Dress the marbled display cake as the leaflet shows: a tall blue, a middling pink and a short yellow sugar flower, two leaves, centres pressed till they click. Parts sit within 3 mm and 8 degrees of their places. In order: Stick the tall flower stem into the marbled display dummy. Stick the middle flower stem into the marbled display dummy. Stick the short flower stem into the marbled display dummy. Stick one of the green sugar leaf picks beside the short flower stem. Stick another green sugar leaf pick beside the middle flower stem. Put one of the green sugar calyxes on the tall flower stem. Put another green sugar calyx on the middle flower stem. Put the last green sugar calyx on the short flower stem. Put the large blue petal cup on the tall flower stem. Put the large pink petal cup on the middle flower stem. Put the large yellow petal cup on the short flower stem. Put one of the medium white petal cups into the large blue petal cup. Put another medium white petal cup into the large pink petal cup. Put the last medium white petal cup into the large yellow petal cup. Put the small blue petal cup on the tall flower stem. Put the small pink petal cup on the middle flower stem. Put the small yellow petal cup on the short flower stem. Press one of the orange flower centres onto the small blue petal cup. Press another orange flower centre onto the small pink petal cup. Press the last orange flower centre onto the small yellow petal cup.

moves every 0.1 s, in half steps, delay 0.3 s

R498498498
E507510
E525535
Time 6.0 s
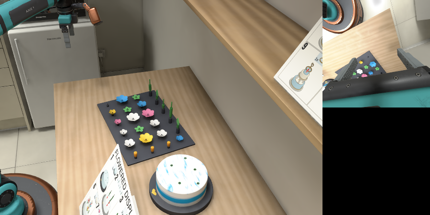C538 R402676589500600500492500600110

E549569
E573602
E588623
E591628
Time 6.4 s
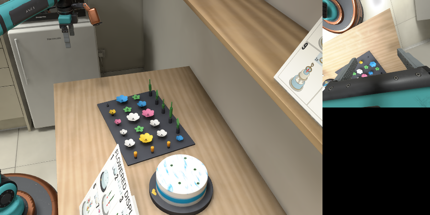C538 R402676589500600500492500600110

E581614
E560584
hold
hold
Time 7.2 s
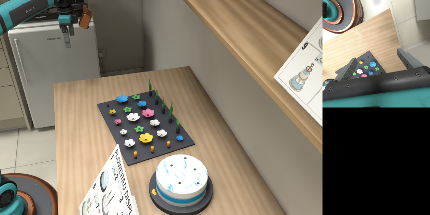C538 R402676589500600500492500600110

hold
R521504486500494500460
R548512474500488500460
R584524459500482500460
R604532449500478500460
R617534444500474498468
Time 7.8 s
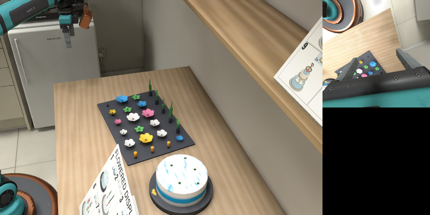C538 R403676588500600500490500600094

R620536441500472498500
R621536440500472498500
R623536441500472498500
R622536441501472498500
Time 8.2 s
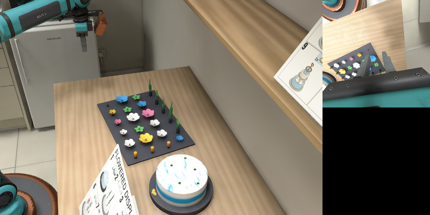C538 R421682580500600500477500597032

R622536441501472498500
R622536441500474500500
R622536440498474499500
R622536442499472497500
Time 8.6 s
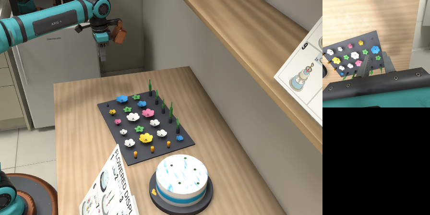C538 R441688570500600500462500592032

R622536441499472497500
R621538441501472498500
R622536441500472500500
R622538442500472500500
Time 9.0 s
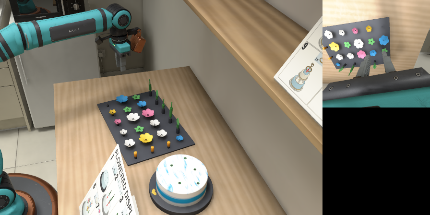C538 R460694562499600500449500586032

R621536441500474497500
R621536440500474497500
R619536440500474497500
R618542442499474499500
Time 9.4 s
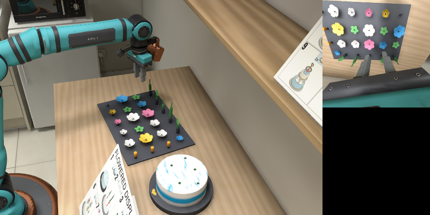C538 R483702551499600500434499575032

R612546446499476499500
R588548458500484500500
R560544469
R531530484
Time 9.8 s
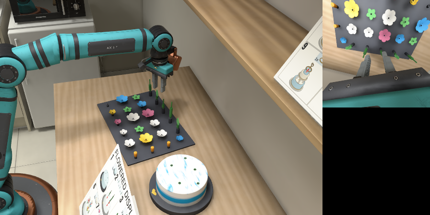C538 R503708542500600500424500565032

hold
hold
hold
hold
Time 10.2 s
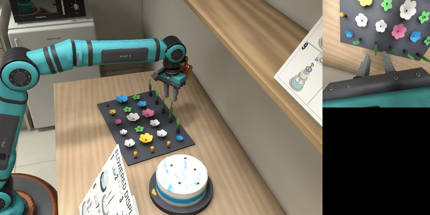C538 R514716537499600500420499560032

hold
R496496498
R495494496
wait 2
R499496498
hold
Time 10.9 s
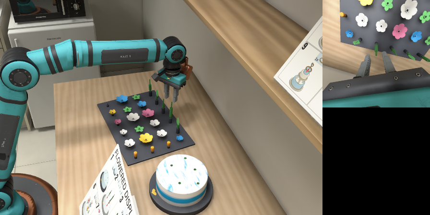C538 R514716537500600500420500560032

hold
R500512500497498500497
R502526503496498501497
R504540505
R504542505497500502500
R501544502
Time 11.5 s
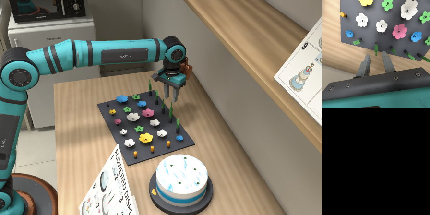C538 R514716537500600500420500560032

R499544498
R498550497498500501497
R498554497
R498548497500500500497
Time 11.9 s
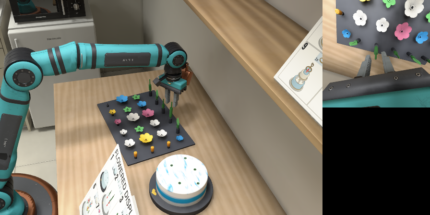C538 R514724538498600498420500560029

R499534498
R498516497
hold
hold
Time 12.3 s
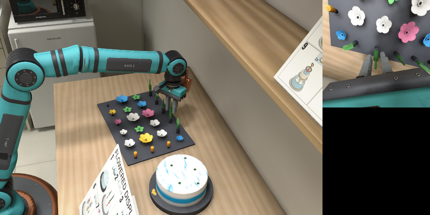C538 R514733538498600497420500560023

hold
R499496498500500500497
R499496498500500500497
R499498498500500500497
hold
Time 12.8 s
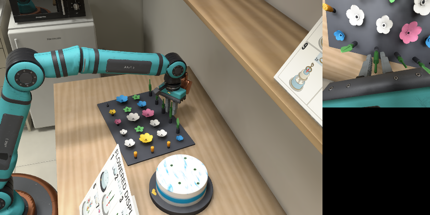C538 R514735538498600497420500560023

R499498498500500500497
hold
R498496497500500500497
hold
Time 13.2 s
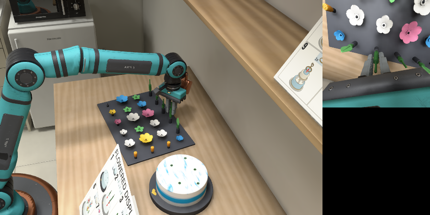C538 R514735538498600497420500560017

R498496497500500500497
hold
R499496498500500500497
hold
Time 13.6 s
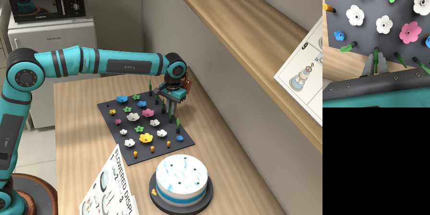C538 R514735538498600497420500560013

hold
hold
hold
R499470498
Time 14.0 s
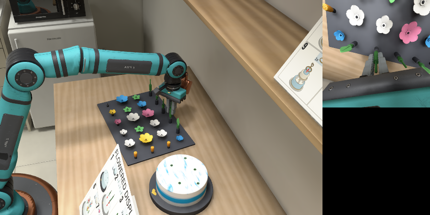C538 R514734538498600497420500560012

R498442497
R499410496502500499500
R500396487
R505398464502502499500
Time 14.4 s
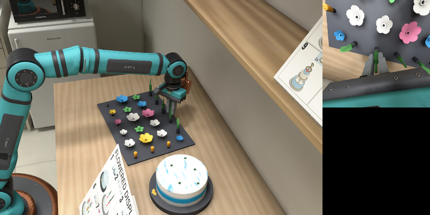C538 R514734538498600497420500560012

R513414433
R518436401502504499500
R522456383502504499500
R524470371500506500500
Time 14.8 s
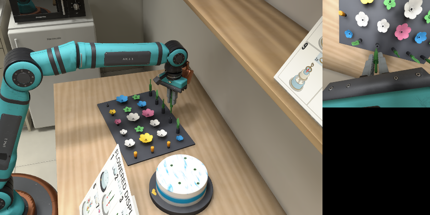C538 R515718536498600498420500560012

R525476369500506500500
R527480366500506500500
R527480368500506497500
R526482368
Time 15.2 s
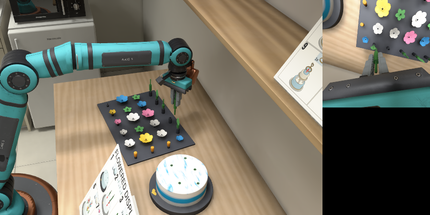C538 R518710521499600499421500562012

R525482367500504497500
R525486366500506500500
R526488367500506500500
R528492367500506500500
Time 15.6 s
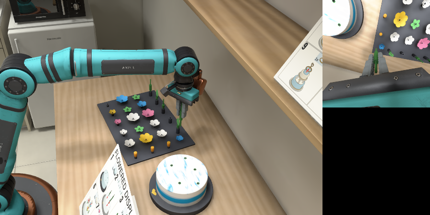C538 R523707496499600499424500565012

R528496368499506499500
R525502370
R524508378499504499500
R518518402
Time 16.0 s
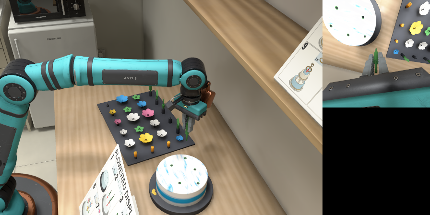C538 R527705477499600500425499567012

R512526431
R507522463
hold
hold
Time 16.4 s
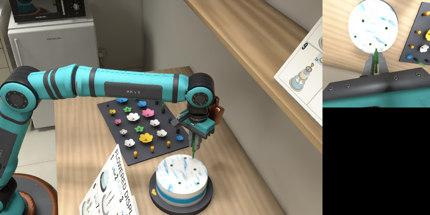C538 R532707453500600500428500569012

hold
hold
hold
R497496503
R498496504
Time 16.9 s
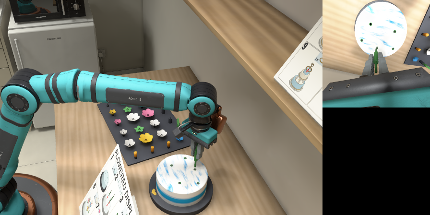C538 R533710448500600500428500569012

hold
hold
R497498503
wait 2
R498508504
R500520506
R500532506
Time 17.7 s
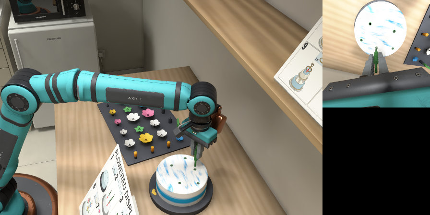C538 R533710449500600500428500569012

R498538504
R500540503
R499542501
R499538501
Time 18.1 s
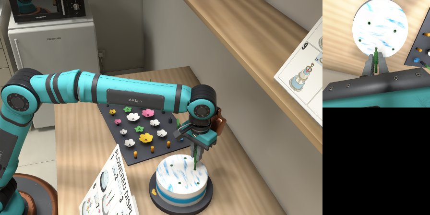C538 R534714449500600500428500569012

R499530501
R497518503
R499506501501500499508
hold
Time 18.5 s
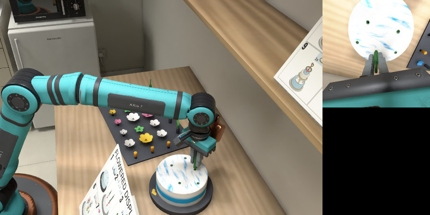C538 R534721449500600500428500569012

hold
hold
hold
hold
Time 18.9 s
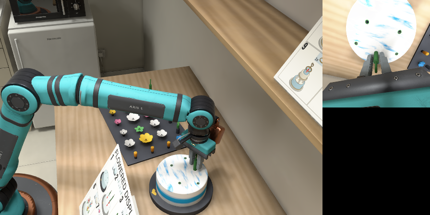C538 R534723449500600500428500569020

R497470500
R497440500
R497404503
R496388507500500500512
R491394525
R483410546
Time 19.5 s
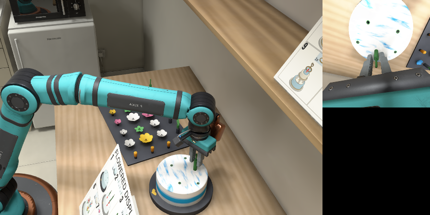C538 R534719449500600500428500569020

R473440581
R465462608500498500500
R459482625
R457492632500496500500
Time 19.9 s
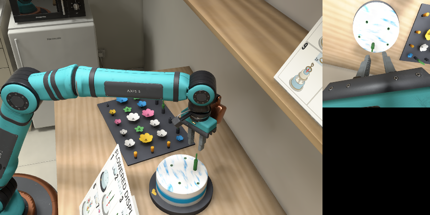C538 R533702452500600501428500569032

R456498632500496500500
R457504633500496500500
R458508631500496500500
R458510632
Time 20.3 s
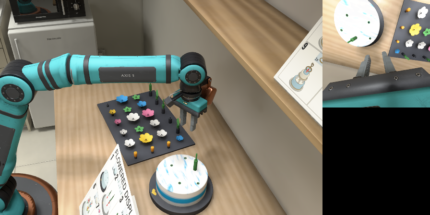C538 R526698474500600500427500568032

R457514632501496501500
R455516631
R456520629
R457522627502496499500
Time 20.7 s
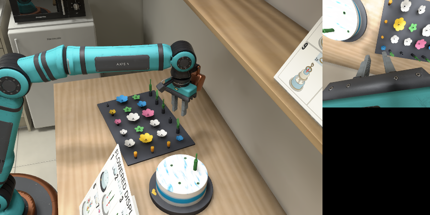C538 R519699496500600499425501566032

R458524629
R458524629502496499500
R458524627
R458524627501496502500
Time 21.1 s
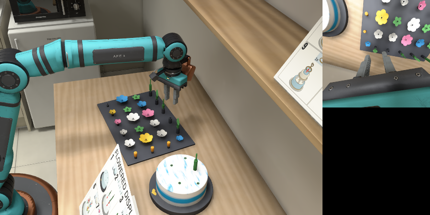C538 R512703518500600500424500565032

R457522627
R458522628501496502500
R460522628502496499500
R459524628
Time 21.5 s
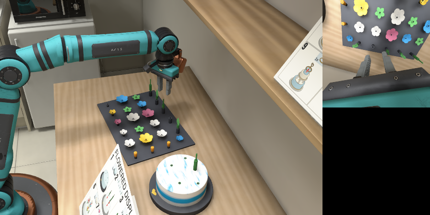C538 R505708540500600500423500563032

R458524628502496499500
R456524626
R459528623
R461532616501498502500
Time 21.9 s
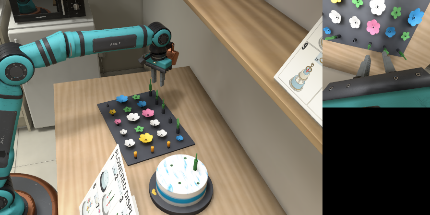C538 R499712562501600500421501562032

R469538592
R477536563
R487526530
R494512512
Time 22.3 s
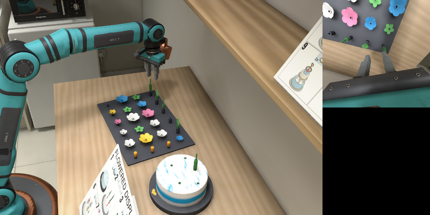C538 R492717583500600499420500560032

hold
hold
hold
hold
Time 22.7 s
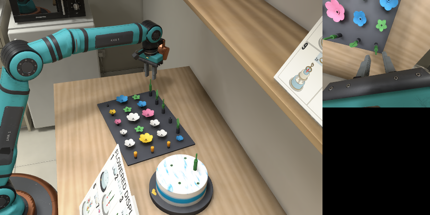C538 R490722589500600500420500560032

hold
R499496496
R498496494
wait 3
R499508498500500500497
R498520497500500500497
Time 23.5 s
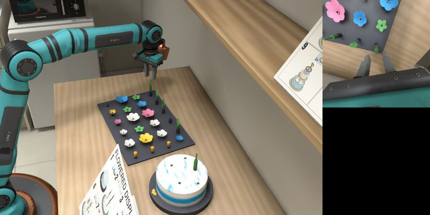C538 R490722589500600500420500560032

R498530497500500500497
R498532497500500500497
R498532497500500500497
R498534497500500500497
R498540497
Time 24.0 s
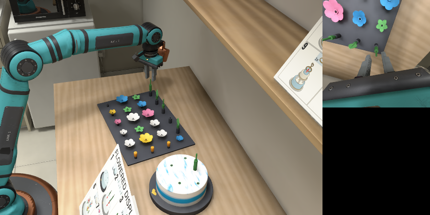C538 R490725588500600500420500560028

R499542498
R499534498
R499524498
hold
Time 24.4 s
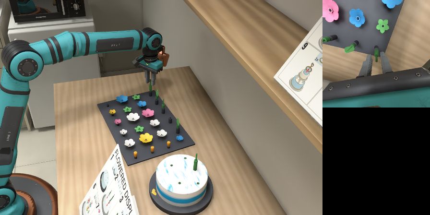C538 R490731588499600500420500560023

hold
hold
R499496498502500499497
R499496498502500499497
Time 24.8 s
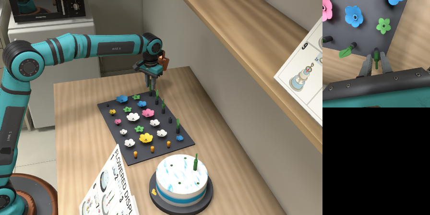C538 R490736588499600500420500560023

R498496497500500500497
hold
R499498498500500500497
hold
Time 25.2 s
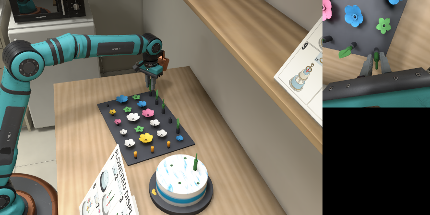C538 R490737588500600500420500560020

R499496498500500500497
hold
R498496497500500500497
hold
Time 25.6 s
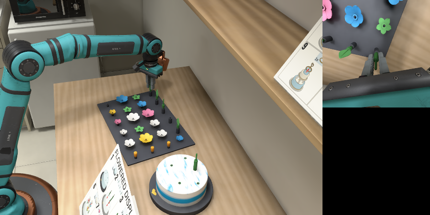C538 R490737588500600500420500560014

R499498498502500499497
hold
hold
hold
R498470497
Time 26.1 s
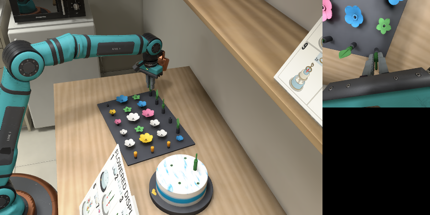C538 R490737588500600500420500560012

R498440497
R498406497
R498392491
R503400468
R509416438
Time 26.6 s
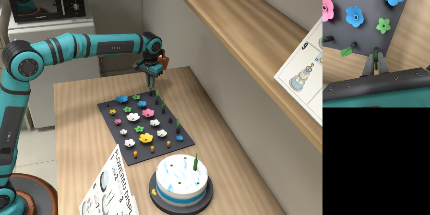C538 R490733588500600500420500560012

R514442406500502500500
R518462384
R519478370499504498500
R521486366
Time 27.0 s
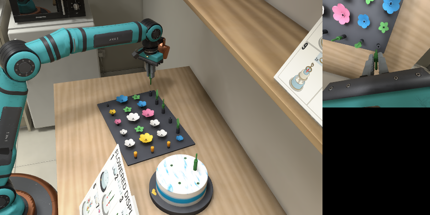C538 R491717584500600500420500560012

R522488364499504498500
R521490364498504501500
R522490363
R521490363500504500500
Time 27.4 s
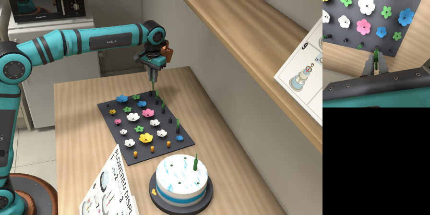C538 R494712564500600500421500562012

R521490364
R521488364499504498500
R520488364499504498500
R522490364
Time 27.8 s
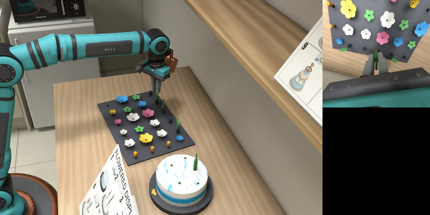C538 R498711541500600500423500563012

R521490364500504500500
R521490364
R520492364498504501500
R520492365497504500500
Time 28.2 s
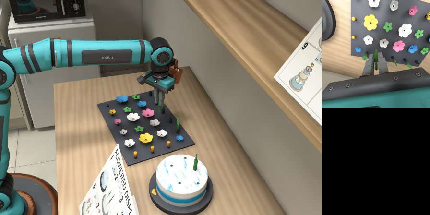C538 R502710519500600501424500565012

R520494365499504498500
R520496367499504499500
R521496365
R522498366499504501500
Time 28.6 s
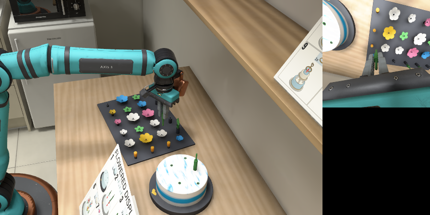C538 R505709499500600501425499566012

R521504369
R520510375500504500500
R516520400499502499500
R509524431
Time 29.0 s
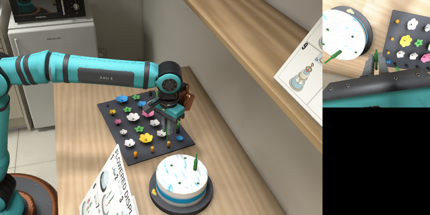C538 R510708473500600501427500568012

R502520465
R500510486
hold
hold
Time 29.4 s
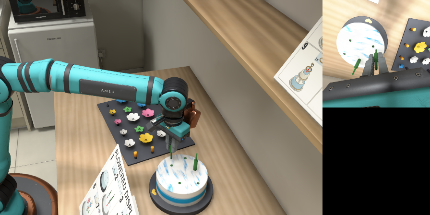C538 R513711455500600501428499569012

hold
hold
hold
R498498504
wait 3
